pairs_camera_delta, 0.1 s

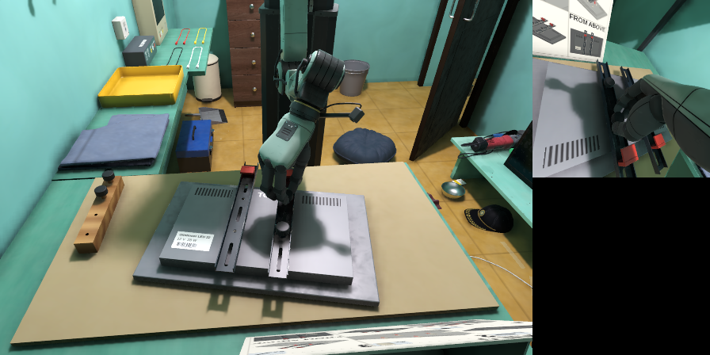R 46 30 746, 2 78 62, -71 45 -55, 18, tips 19 37 148, 31 75 150, 8 74 149, -13 52 67. Base. Camera 595, -1 -78 -62

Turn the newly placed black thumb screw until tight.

position x=+1 y=+1 z=-1 rotation rx=+0.6 ry=+15.8 rz=+13.1 grip=-15 thumb thumb_x=+4 thumb_y=+10 thumb_z=-3 index index_x=-1 index_y=-5 index_z=-1 middle middle_x=+0 middle_y=-2 middle_z=-1 ring ring_x=+0 ring_y=+0 ring_z=+0 | base forward=+0 left=+0 turn_left=+0.0
